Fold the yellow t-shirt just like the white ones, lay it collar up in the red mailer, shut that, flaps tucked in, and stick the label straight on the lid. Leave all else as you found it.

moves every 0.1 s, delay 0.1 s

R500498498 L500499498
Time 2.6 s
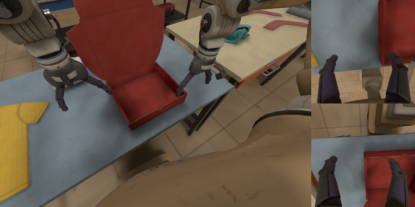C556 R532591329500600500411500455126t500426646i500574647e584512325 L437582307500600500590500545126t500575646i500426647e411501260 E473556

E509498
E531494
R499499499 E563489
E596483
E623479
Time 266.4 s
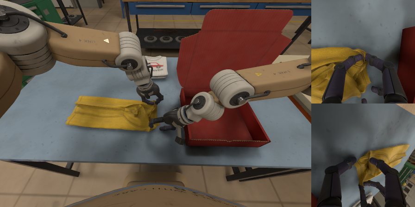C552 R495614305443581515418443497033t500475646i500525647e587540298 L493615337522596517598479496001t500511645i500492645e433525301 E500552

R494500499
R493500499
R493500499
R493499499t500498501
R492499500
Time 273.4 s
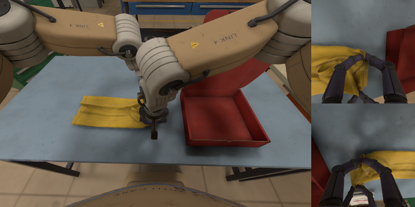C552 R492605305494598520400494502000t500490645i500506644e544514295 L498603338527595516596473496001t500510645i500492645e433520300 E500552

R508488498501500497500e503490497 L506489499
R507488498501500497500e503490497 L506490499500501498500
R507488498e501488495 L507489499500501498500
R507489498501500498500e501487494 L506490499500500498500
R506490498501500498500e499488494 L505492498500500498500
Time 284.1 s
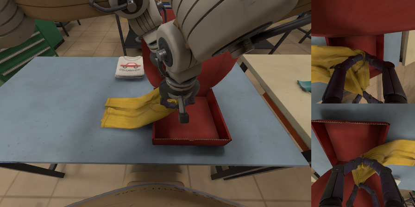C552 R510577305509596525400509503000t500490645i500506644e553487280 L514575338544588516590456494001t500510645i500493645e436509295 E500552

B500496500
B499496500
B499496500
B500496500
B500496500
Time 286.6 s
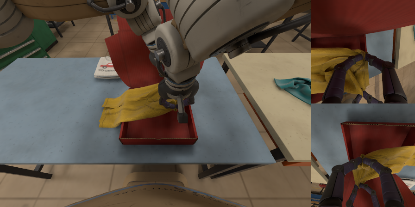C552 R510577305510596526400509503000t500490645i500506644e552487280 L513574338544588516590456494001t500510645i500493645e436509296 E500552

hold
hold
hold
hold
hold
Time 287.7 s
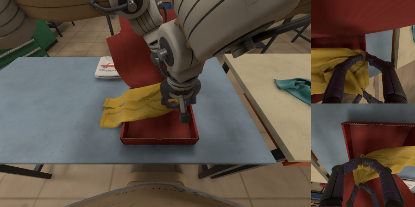C552 R512577305510596525401510503000t500490645i500506644e553487280 L515574338546587516589454495001t500510645i500493645e437509296 E500552

R508497500500500497500 L508498499500500497500
R509497500500500497500 L508498499501500497500
R510497499500500497500 L509497499501500496500
R510497499501500497500 L509497499500500496500
R510497500501500497500e501497497 L509497499500500496500
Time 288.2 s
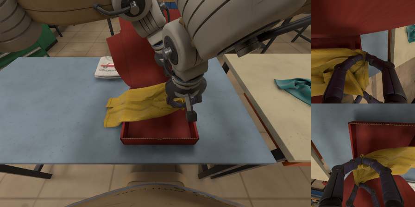C552 R516576305516595525401515503000t500490645i500506644e554486279 L520574338551585516586449494001t500510645i500493645e438511296 E500552

R511497500500501496500e500495495 L510497499500500496500
R511498499500501496500e499495494 L510497499500500496500
R511497499500500496500e499495494 L511497500500500496500
R511497499500500496500e500496496 L511497500501500495500
R511497500500500496500e501498498 L510498500501500495500
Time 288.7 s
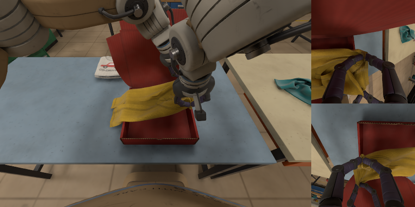C552 R523575305522594525403522504000t500490645i500506644e554483276 L526573339557581516582443494001t500510645i500493645e439514297 E500552

R511497500500500496500e501499499 L510498500500500496500
R511497499500500497500 L510497499500500496500
R510497499500500497500 L510497499500500496500
R510497500500500496500 L509498499500500496500
R509497500500501496500 L509498499501500496500
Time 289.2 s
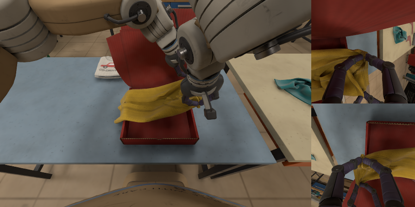C552 R529574306528593525404528504000t500490645i500506644e555482275 L532572339563576516578437494001t500510645i500493645e440516297 E500552

R508497499500501497500 L508497499501500496500
R508498499500500497500 L508497499500500497500
R508498499 L507498499500500497500
R507498499501500498500 L506498499500500497500
R505498500501500498500 L505498499
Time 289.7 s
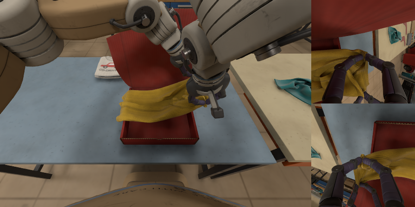C552 R534573306533591525406533504000t500490645i500506644e556481275 L536571339568572516573432494001t500510645i500493645e441518298 E500552

R503498499 L502498499500500499500
hold
hold
hold
hold
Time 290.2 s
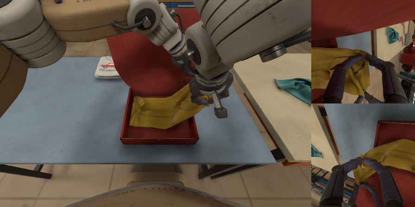C552 R535573306534591526406534504000t500490645i500506644e556481275 L537571339568571516573432494001t500510645i500493645e442519298 E500552

R500490495 L500490495
R501481492 L501481492
R502477490 L501476490
R502479491 L501478490
R501486495 L500487494
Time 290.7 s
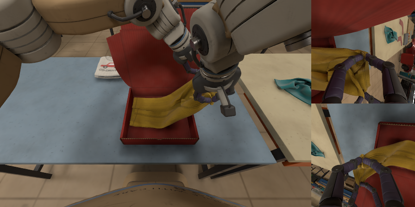C552 R536565303534591526406534504000t500490645i500506644e559477270 L538563336568571516573432494001t500510645i500493645e441514296 E500552

hold
hold
hold
L499498498
hold
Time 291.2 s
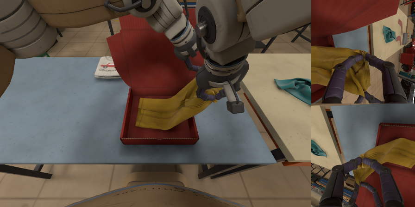C552 R536564303534591526406534504000t500490645i500506644e559477269 L538562336568571516573432494001t500510645i500493645e442513296 E500552

hold
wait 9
R499503499 L499503499
R499507500 L498507500501500501500
R498509501e497503505 L497509501
R497509501501500501500 L496509501501499501500
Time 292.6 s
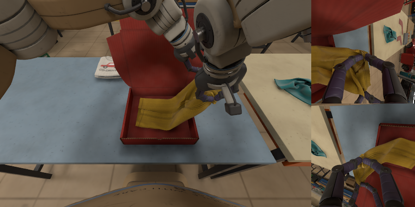C552 R535567303534591526406534504000t500490645i500506644e558478270 L537565337568572516573432494001t500510645i500493645e441514296 E500552

R497509501 L495509501
R496508501501499501500 L494508501501500502500
R495506501 L493506501500500502500
R494504500501500501500 L493504500500499502500
R492503500501500502500 L490502501501499503500
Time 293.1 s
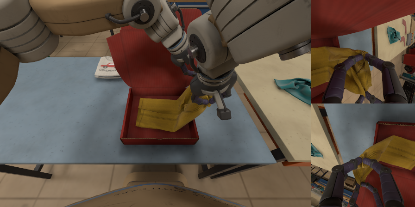C552 R533571305532591527405532504000t500490645i500506644e556480273 L535569338565574518575434494001t500510645i500493645e440516297 E500552

R490502501501499503500 L488501501501500504500
R488501502501499504500 L487501501500500505500
R485500502 L485501501500499505500
R484500501500500503500 L483500501501499504500
R483501501501499504500 L482500501501499504500
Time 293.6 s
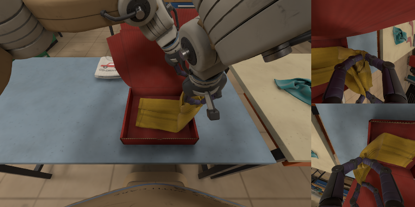C552 R527573306528592528404528504000t500490645i500506644e553482274 L528571339559578519580440494001t500510645i500493645e437513297 E500552

R483502501501499505500 L483501500500499505500
R485502500501499505500 L484501500500499506500
R486502500501499505500 L483502500500500507500
R485503500500499505500 L483502500500500507500
R484503500500499506500 L483503500500499507500
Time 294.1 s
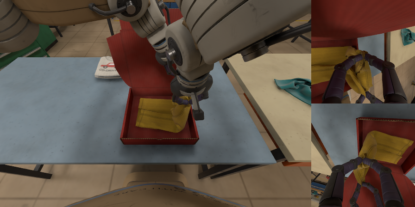C552 R517575307518594529402518502000t500490645i500506644e552484277 L517573340550584520586450495001t500510645i500493645e435510296 E500552

R484503500501499506500e498503503 L483503500501499507500
R484503501501499506500 L483504500501499507500
R484503500501499506500 L484504500500499506500
R485504500500499506500 L484504500500499506500
R486505500500499505500 L485505500500499507500
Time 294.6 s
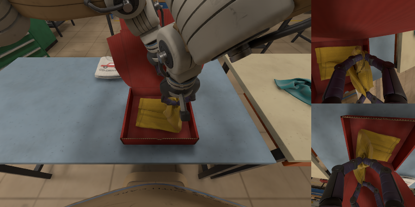C552 R509577308508595531400508501000t500490645i500506644e551486279 L509575341540589522591460496001t500510645i500493645e435508295 E500552

R487506501501499505500 L486506500500499507500
R487507500501499505500 L486507500501500506500
R487508500501499505500 L485508500501500506500
R487509500501499505500 L486509500500499506500
R488509500500500505500 L487509500500499506500
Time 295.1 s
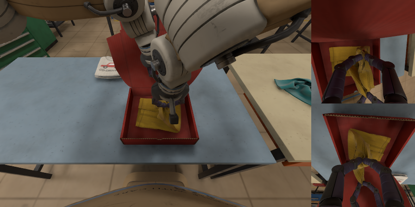C552 R502582309499595532400500499000t500490645i500506644e549490282 L501580342529593523595470497001t500510645i500492645e435507295 E500552

R489509500500500505500 L488510500501499505500
R489509500501499504500 L488510499501499505500
R489510499501499504500 L488510499500499505500
R490510499501499504500 L489510500500500505500
R490509500500499504500 L490509500500500505500
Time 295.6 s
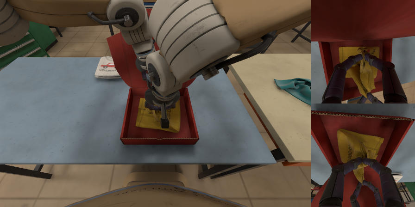C552 R495588309492594532400492498000t500490645i500506644e548494285 L494586342520595524598480498001t500510645i500492645e436509296 E500552

R491508500500500504500e497507504 L490508499501499505500
R492508500501500504500 L490508499501499504500
R492508499501499503500 L491508499500499504500
R492508499501499502500 L492508500500499504500
R493508500501500502500 L493508500501500503500
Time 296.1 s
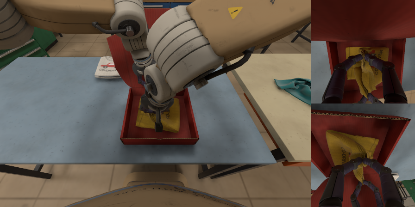C552 R490593310486593533401486497000t500490645i500506644e545498287 L489592343511596525599488499001t500510645i500492645e437510296 E500552

R494507500501500503500 L493508499501500503500
R494507499 L493507499
R495507499500500502500 L494507499500500503500
R495506499 L494506499501500503500
R496504499501499502500 L495505499501499502500
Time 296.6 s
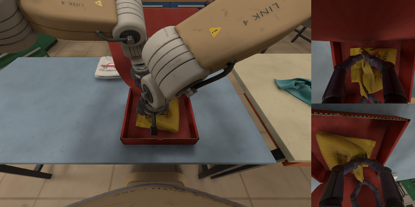C552 R487598310482593533402482497000t500490645i500506644e543502289 L485596343507596526600493499001t500510645i500492645e437512297 E500552

R497502499 L497503499500499501500
hold
hold
hold
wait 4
R498499498 L498500499500500501500
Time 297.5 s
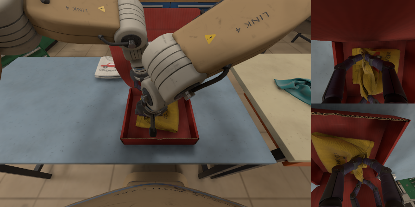C552 R486599310481592534402481496000t500490645i500506644e543502289 L484597343506596526600494500001t500510645i500492645e437512297 E500552

R496500497500500501500 L496501500500500502500
R494501496500500502500 L495502500501500503500
R493501495500500503500 L494502500501500503500
R493501495500500503500 L494503501501500503500
R492502495500499503500 L494503501501499503500
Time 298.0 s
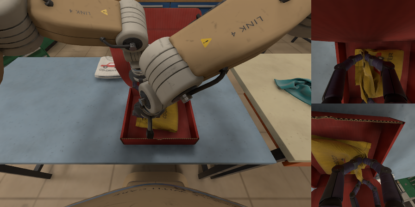C552 R482600309477591534403477496000t500490645i500506644e542504290 L481599344500596527600499500001t500510645i500492645e438513297 E500552

R492503495500499504500 L494504500500499503500
R493504495500499504500 L495505500500500503500
R494504496500499504500 L496505500500500502500
R495505496500499504500 L496505500500499502500
R496505496500500504500 L496505499500499502500
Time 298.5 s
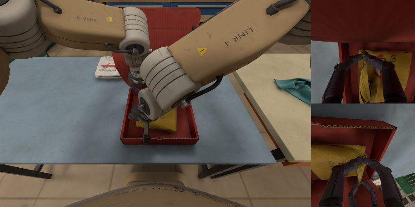C552 R478603307470589533405470494000t500491645i500506644e542507291 L478603345496596528600504501001t500510645i500492645e440515297 E500552

R496505497500500503500 L496506499500500502500
R497505498500499503500e500505502 L497505499500500502500
R497504498e500504502 L498504499
hold
R500500498500500501500 L499499499
